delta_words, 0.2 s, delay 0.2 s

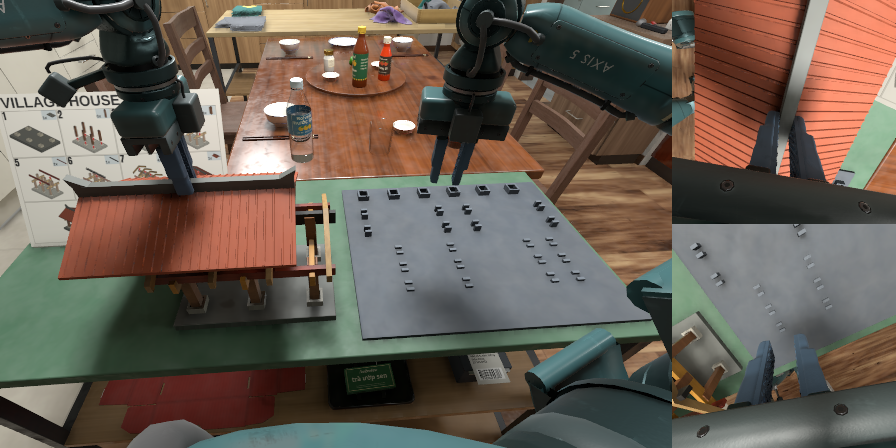R 167 276 407, 0 100 0, 98 0 -19, 21. L -205 255 358, 0 100 0, -8 0 100, 11. Base. Head -26 43. Camera 498, 0 68 73, 100 0 0

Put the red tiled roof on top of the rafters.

R right 0 L right 62 down 19 away 9 tipaway 0 close 11 B500500500
